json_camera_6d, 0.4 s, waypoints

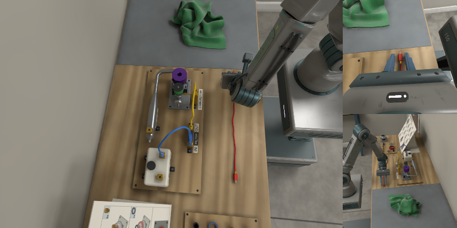R 237 -149 835, 11 -40 91, 99 7 -10, 26. Camera 759, -6 -35 -93
{"arm": {"position": [0.237, -0.149, 0.835], "rotation": [0.023, -0.914, -0.404, 0.993, 0.067, -0.096], "gripper": 0.026}}

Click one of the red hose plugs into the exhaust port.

{"arm": {"position": [0.237, -0.147, 0.839], "rotation": [0.022, -0.914, -0.405, 0.993, 0.066, -0.096], "gripper": 0.026}}
